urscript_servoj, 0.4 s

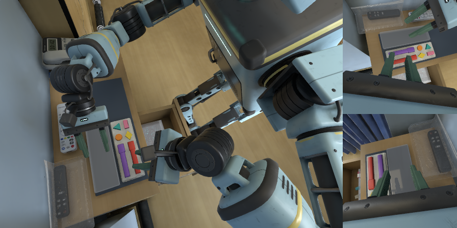R joints 99 -2 -64 64 -99 65 -37, 576 167 202, 0 69 -73, 100 1 1, 46. L joints 114 76 -82 141 -120 62 47, 467 245 267, 59 -27 -76, -42 -91 0, 25. Torso joints 325. Base. Camera 478 340 721, -26 -39 -88, -94 32 14
servoj([1.7230, -0.0271, -1.1098, 1.1169, -1.7304, 1.1378, -0.6539]) # right
rq_move(148) # right
servoj([1.9837, 1.3190, -1.4237, 2.4613, -2.0962, 1.0830, 0.8282]) # left
rq_move(198) # left
set_torso([0.325])
set_base([0.000, 0.000, 0.0000])

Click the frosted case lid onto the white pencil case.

servoj([1.6953, -0.0225, -1.1208, 1.1124, -1.7396, 1.1130, -0.6679]) # right
rq_move(64) # right
set_base([0.000, 0.000, 0.0003])
